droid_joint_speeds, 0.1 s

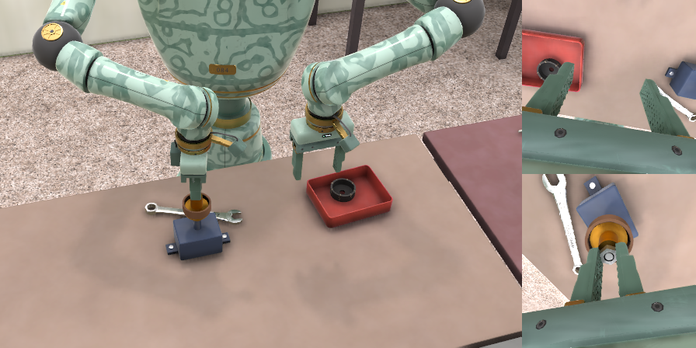R joints 73 15 -89 86 -141 102 127, 446 -31 169, 0 -1 -100, 100 5 0, 16. L joints 87 46 -100 110 -127 93 -124, 420 207 217, 0 0 -100, 33 -94 0, 73. Torso joints 440. Base. Camera 1446 101 1192, -72 0 -70, -4 100 3

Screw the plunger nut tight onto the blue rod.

[-0.16, 0.04, 0.22, 0.05, -0.20, 0.11, 0.95, 1.00, 0.00, 0.00, 0.00, 0.00, 0.00, 0.00, 0.00, 0.34, 0.000, 0.000, 0.000, 0.00]
